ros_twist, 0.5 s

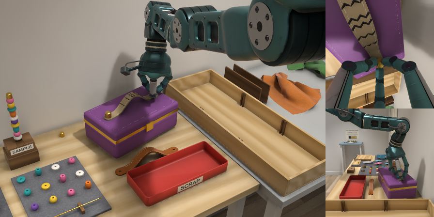R 568 -306 118, 20 -23 -95, 54 -79 30, 12, tips 0 -14 151, 13 7 152, -13 7 152. Base. Camera -95 508 754, 51 -66 -56, -78 -63 3

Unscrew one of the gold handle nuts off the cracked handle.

twist: {linear: {x: 0.000, y: -0.001, z: 0.000}, angular: {x: -0.12, y: 0.10, z: 2.05}}
gripper: {position: 0.000}
thumb: {thumb_x: 0.000, thumb_y: -0.003, thumb_z: 0.001}
index: {index_x: 0.002, index_y: 0.001, index_z: 0.002}
middle: {middle_x: -0.004, middle_y: 0.002, middle_z: 0.001}
cmd_vel: {linear: {x: 0.000, y: 0.000}, angular: {z: 0.000}}
